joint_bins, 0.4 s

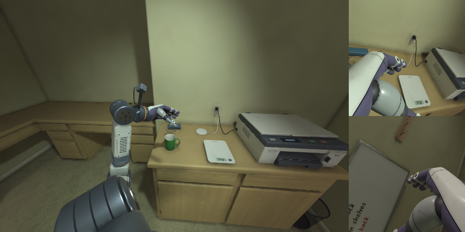R joints 35 132 18 111 -100 93 -23, 344 -490 688, 95 -26 -17, -29 -92 -25, 96, tips 15 -12 123, 21 106 124, 4 106 125, -13 107 122, -28 104 102. L joints 7 42 61 138 70 -99 76, 387 428 360, 67 -57 -47, -65 -76 -1, 96, tips 15 12 123, 21 -106 124, 4 -106 125, -13 -107 122, -28 -104 102. Torso joints 701. Base. Head 53 27. Camera 105 73 603, 54 71 -45, 80 -61 0

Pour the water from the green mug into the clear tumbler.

128 128 128 128 128 128 128 255 128 128 128 128 128 128 128 128 128 128 128 128 128 128 128 102 105 133 121 73 140 108 255 128 128 128 128 128 128 128 128 128 128 128 128 128 128 128 128 128 128 128 128 128
